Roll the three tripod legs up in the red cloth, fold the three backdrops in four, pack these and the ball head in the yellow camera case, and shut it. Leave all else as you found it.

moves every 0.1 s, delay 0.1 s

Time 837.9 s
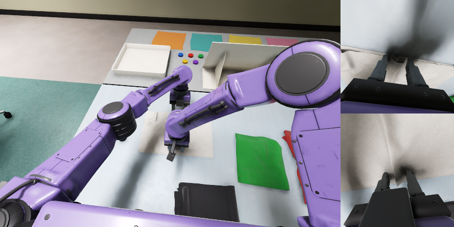C554 R510661315499600500600501491042e556540294 L515661361498597475600500492045e466592309 E506554

hold
hold
hold
R500504500500500500503
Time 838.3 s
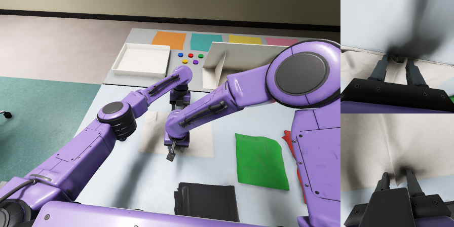C554 R510661315499600501600501491042e556539294 L515661361498597475600500492045e466592309 E506554

hold
R501503501500500500497
hold
R501503501500500500496 L499504500499500500494
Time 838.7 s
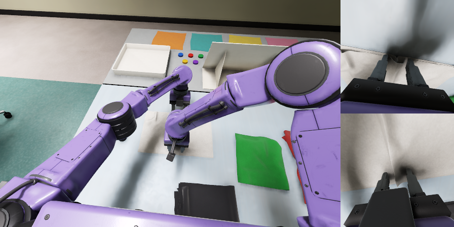C554 R510661315500600501600501491042e556539294 L515661361498597475600500492045e466592309 E506554

hold
R500503500
L499504500500500501497
hold
